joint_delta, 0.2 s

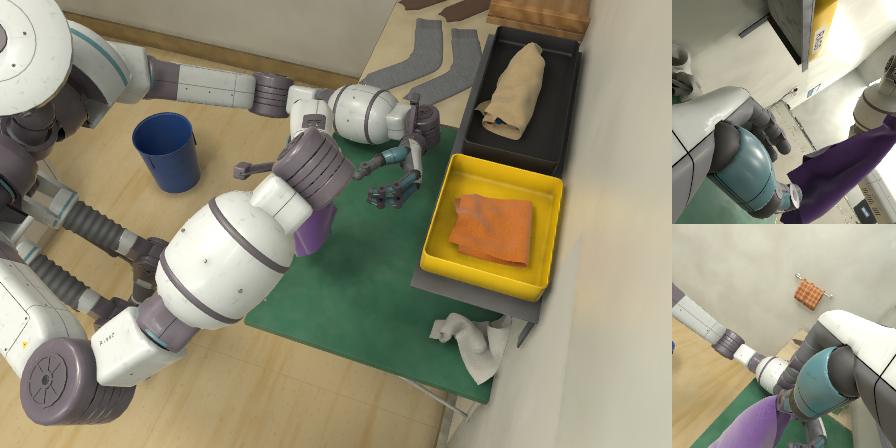R joints 132 28 -66 83 133 -79 -40, 697 64 1185, -15 29 -94, -22 92 32, 0, tips 18 47 154, 26 60 154, 6 63 155. L joints 85 38 -33 71 143 -82 12, 778 185 980, -68 -73 6, -73 68 -7, 41, tips 21 -27 153, 30 -88 154, 6 -88 154. Torso joints 284. Base. Camera 962 -535 1918, -19 53 -83, 95 32 -1

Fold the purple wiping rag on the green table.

R497464514453525427442500t507532487i503484493m501491495 L512484489483501475508501t500500500i500500500m500500500 B500500500
